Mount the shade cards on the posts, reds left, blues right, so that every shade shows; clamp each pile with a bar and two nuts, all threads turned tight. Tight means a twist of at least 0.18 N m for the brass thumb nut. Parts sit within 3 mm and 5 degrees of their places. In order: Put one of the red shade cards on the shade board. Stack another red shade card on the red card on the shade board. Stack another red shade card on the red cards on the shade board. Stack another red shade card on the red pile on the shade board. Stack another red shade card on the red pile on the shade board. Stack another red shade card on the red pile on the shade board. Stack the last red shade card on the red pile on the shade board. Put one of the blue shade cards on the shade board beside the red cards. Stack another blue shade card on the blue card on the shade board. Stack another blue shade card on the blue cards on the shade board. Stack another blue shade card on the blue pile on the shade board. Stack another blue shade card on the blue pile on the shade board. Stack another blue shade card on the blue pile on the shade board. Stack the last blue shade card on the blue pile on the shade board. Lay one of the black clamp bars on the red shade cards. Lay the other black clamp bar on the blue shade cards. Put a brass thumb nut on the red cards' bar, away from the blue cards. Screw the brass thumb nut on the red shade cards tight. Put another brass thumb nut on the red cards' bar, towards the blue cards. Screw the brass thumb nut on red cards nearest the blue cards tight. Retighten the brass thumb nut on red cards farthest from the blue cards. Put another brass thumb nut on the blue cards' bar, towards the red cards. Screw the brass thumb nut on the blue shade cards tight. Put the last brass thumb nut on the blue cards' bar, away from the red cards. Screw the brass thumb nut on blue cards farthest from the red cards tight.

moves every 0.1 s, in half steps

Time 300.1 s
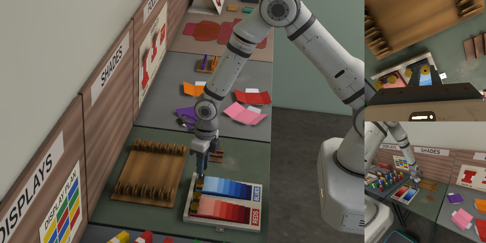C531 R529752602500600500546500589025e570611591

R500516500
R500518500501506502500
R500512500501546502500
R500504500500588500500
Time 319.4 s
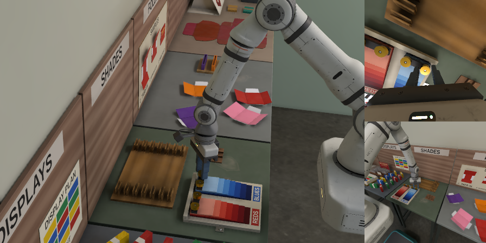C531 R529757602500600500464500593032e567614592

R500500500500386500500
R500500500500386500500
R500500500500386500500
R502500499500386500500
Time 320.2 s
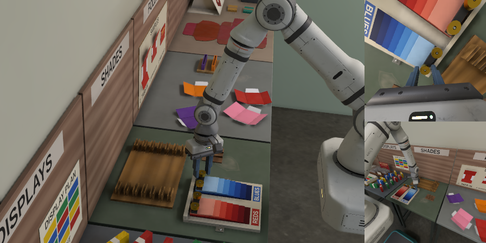C531 R529757601499600500417499445032e567614592

R500500500500386500500
R500498500500386500500
R500500500502386499500
R500500500502386499500
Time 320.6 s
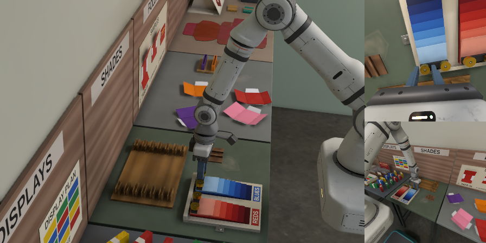C531 R529757602500600500485500401032e567614592

R500500500500386500500
R501498502500386500500
R501498502500386500500
R500500500500384500500
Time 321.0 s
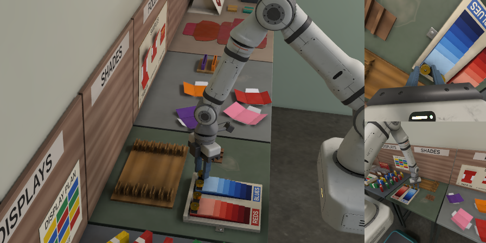C531 R529756602500600500563500423032e567614592

R500500500500384500500
R500500500500386500500
R500500500500386500500
R500500500500386500500
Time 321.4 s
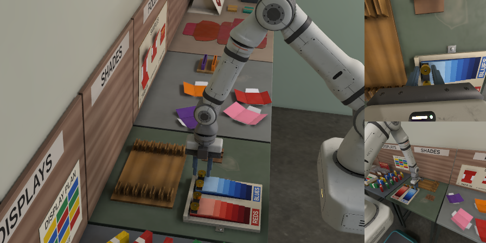C531 R529757602500600500600500496032e567614592

R500500500500386500500
R502498499500386500500
R502498499500386500500
R500500500500394500500
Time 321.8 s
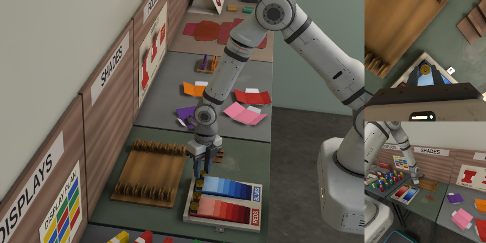C531 R529756602500600500570500571032e567614592

R500500500500432500500
R500500500500474500500
hold
R500500500500500500468
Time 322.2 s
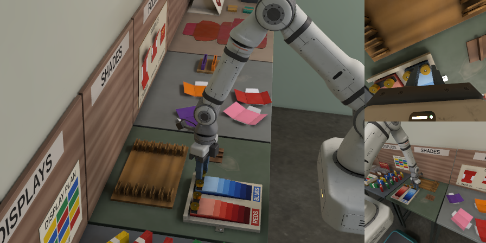C531 R529757602500600500546500589032e567614592

hold
hold
hold
hold
hold
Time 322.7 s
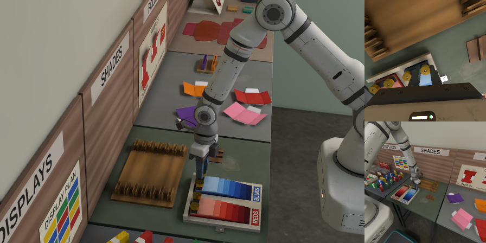C531 R529757602500600500546500589024e567614592

R500500500501546502500
R500500500501592502500
R500500500500610500500
R500500500498610501500
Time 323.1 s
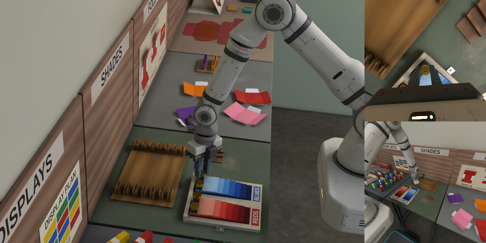C531 R529757602500600500584500554024e567614592

R499500498500612500500
R499500498500612500500
R499500498500612500500
R499500498501612502500
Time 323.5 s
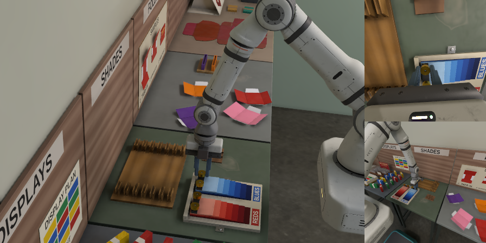C531 R529757602500600500597500476024e567614592

R499500498501612502500
R499500498501612502500
R499500498501614502500
R497500499501614502500
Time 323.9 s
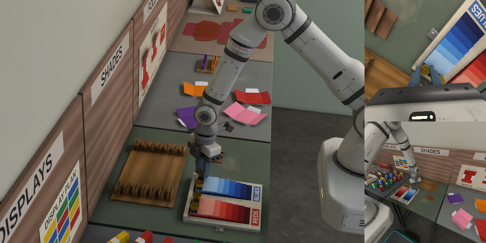C531 R529757602500600500557500418024e567614592

R497500499501612502500
R497500499501612502500
R497500499501612502500
R498500501501612502500
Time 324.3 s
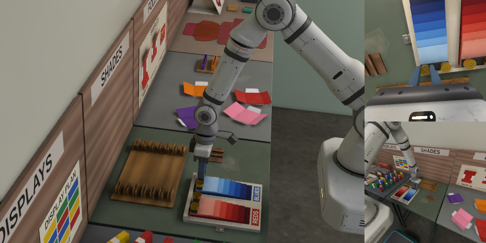C531 R529757602500600500469500405024e567614592

R498500501500612500500
R498500501500612500500
R498500501500612500500
R498500501500614500500
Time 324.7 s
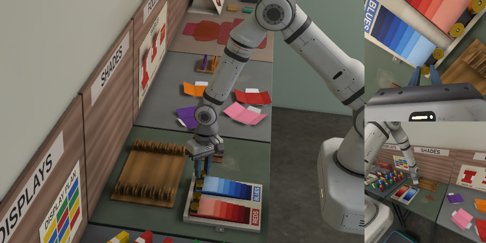C531 R529757601500600500410500457024e567614592

R498500501500614500500
R498500501500614500500
R498500501500612500500
R498500501500612500500
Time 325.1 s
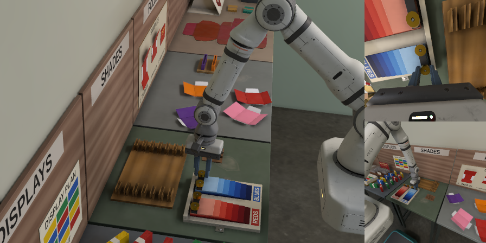C531 R529757601500600500407500537024e567614592

R500500500500614500500
R500500500500614500500
R500500500500614500500
R500500500500608500500
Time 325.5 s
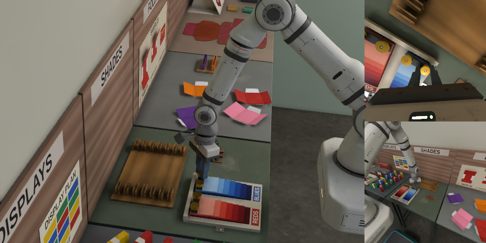C531 R529757602500600500454500589024e567614592

R500500500500582500500
R500500500500550500500
R500500500500524500500
R500500500500510500500
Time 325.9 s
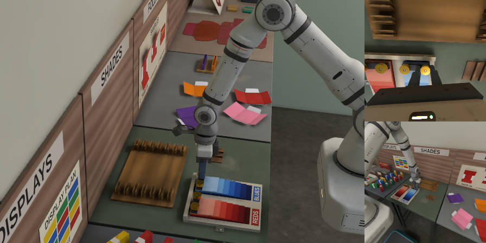C531 R529757602500600500504500600024e567614592

hold
hold
R500500500500502500511
hold
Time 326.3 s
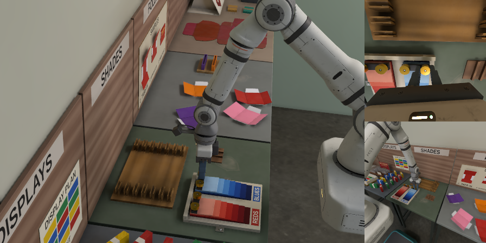C531 R529757602500600500505500600024e567614592

hold
hold
R500496500
R501486502
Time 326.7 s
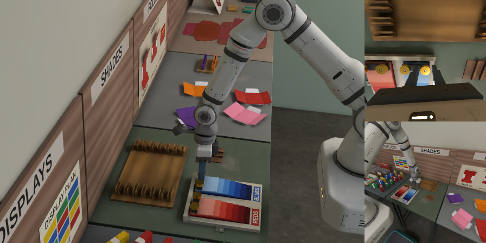C531 R529756602500600500505500600035e567614592

R502470503500500500540
R503448512
R504428523
R508422540
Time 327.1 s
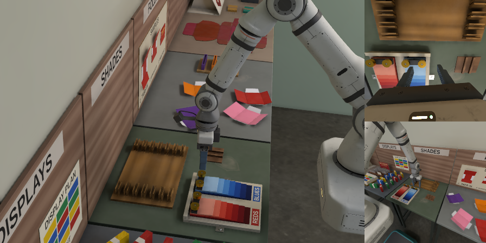C531 R529744605500600500505500600066e574607592

R509424553
R509434562
R510446564
R509462553
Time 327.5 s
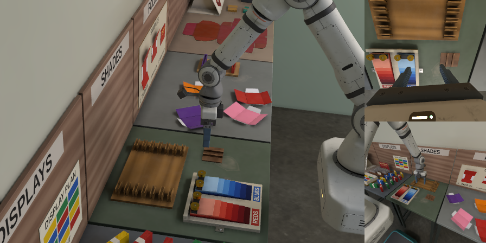C531 R531732616499600500505500600075e584600596

R506478536
R503490517
hold
hold
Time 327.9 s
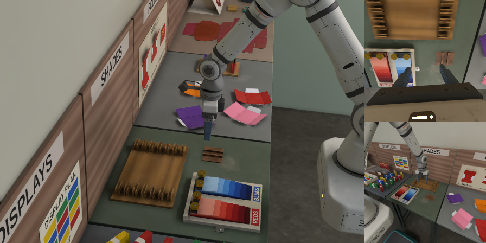C531 R532729621500600500505500600075e586599597

hold
hold
hold
hold
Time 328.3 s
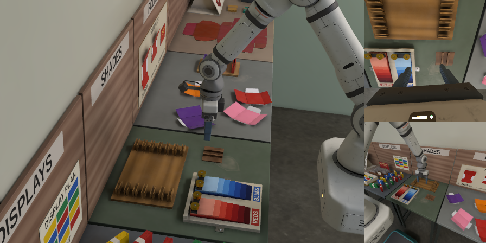C531 R532729621500600500505500600075e586599597

hold
hold
hold
hold
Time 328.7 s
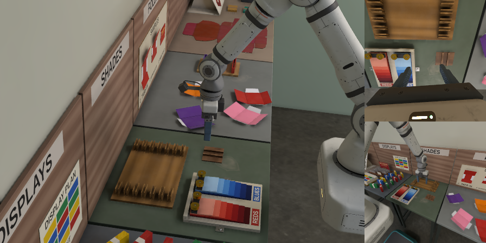C531 R532729621500600500505500600075e586599597

done
